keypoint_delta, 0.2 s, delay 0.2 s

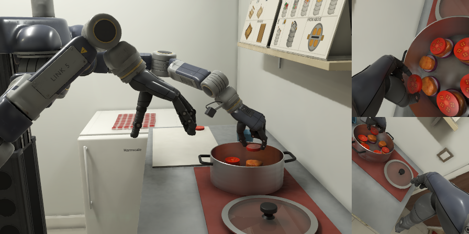R -35 219 738, 0 100 0, 98 0 22, 96, tips 15 -12 123, 21 106 124, 4 106 125, -13 107 122, -28 104 102. L 243 383 1096, 19 94 29, -84 0 55, 28, tips 14 -16 125, 15 -75 125, 6 -44 68, -10 -41 61, -22 -40 55. Base. Camera 490, -1 25 97, 100 2 0

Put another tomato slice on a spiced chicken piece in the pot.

R500500500t500500500 L506546507512500492488500508t501497500i501504500m500500500r500500500l500500500 B500500500
